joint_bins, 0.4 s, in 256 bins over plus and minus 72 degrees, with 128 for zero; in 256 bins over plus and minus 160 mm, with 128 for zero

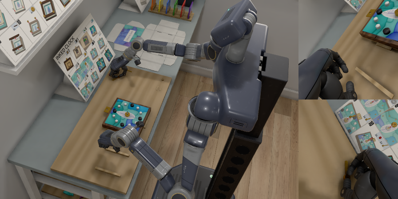R joints 49 51 -68 61 67 -55 -37, 600 -274 21, 0 0 -100, 82 57 0, 2, tips 18 34 106, 19 57 108, 7 43 71, -10 40 63, -22 39 58. L joints 84 40 -90 113 44 -71 -4, 436 224 94, 0 0 -100, -90 43 0, 11, tips 17 -29 107, 18 -65 108, 6 -44 74, -10 -40 66, -21 -39 60. Torso joints 608. Base. Camera 95 982 1330, 16 -65 -74, -95 -30 6

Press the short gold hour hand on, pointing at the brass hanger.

128 128 128 128 128 128 129 0 128 130 127 128 125 127 128 129 125 128 129 125 128 128 126 128 128 128 128 128 128 128 27 128 128 128 128 128 128 128 128 128 128 128 128 128 128 128 128 128 128 128
